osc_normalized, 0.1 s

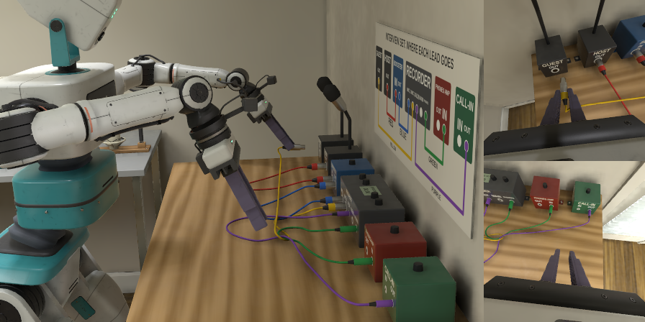R 529 -330 160, 42 4 -91, 9 -100 0, 23. L 539 554 69, 59 1 -81, 3 -100 1, 19. Base. Camera 652 -1472 598, -12 95 -27, 99 12 -4

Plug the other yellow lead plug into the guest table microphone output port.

[0.000, 0.000, 0.000, 0.000, 0.000, 0.000, 0.63, 0.058, 0.018, -0.048, 0.013, -0.002, 0.030, 1.00, 0.000, 0.000, 0.000]
